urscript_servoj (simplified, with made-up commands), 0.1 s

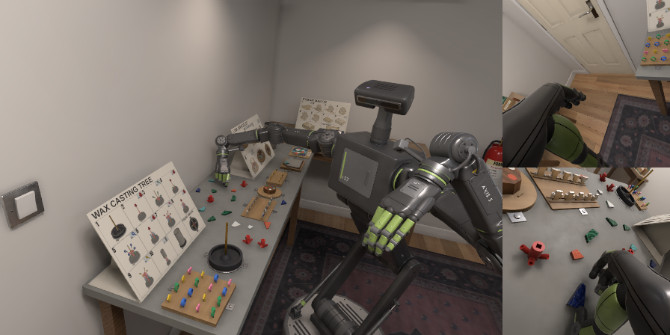R joints 59 77 -75 47 132 -85 -110, 373 -585 12, 1 0 -100, 31 95 1, 30, tips 16 16 107, 16 78 108, 6 43 74, -10 40 66, -21 39 60. L joints 83 68 -32 104 78 -108 27, 427 389 360, 1 0 -100, -100 -1 -1, 96, tips 15 12 123, 21 -106 124, 4 -106 125, -13 -107 122, -28 -104 102. Torso joints 421. Base. Camera 961 714 736, -45 -80 -40, -88 47 7
right: servoj([1.0326, 1.3461, -1.3053, 0.8277, 2.3009, -1.4810, -1.9223])
right: rq_move(176)
right: set_thumb([0.016, 0.016, 0.107])
right: set_index([0.016, 0.078, 0.108])
right: set_middle([0.006, 0.043, 0.074])
right: set_ring([-0.010, 0.040, 0.066])
right: set_little([-0.021, 0.039, 0.060])
left: servoj([1.4506, 1.1917, -0.5602, 1.8233, 1.3666, -1.8933, 0.4631])
left: rq_move(0)
left: set_thumb([0.015, 0.012, 0.123])
left: set_index([0.021, -0.106, 0.124])
left: set_middle([0.004, -0.106, 0.125])
left: set_ring([-0.013, -0.107, 0.122])
left: set_little([-0.028, -0.104, 0.102])
set_torso([0.421])
set_base([0.000, 0.000, 0.0000])

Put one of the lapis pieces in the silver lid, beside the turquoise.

right: servoj([1.0252, 1.3441, -1.3052, 0.8217, 2.3067, -1.4745, -1.9229])
right: rq_move(175)
right: set_thumb([0.015, 0.016, 0.107])
right: set_ring([-0.010, 0.040, 0.065])
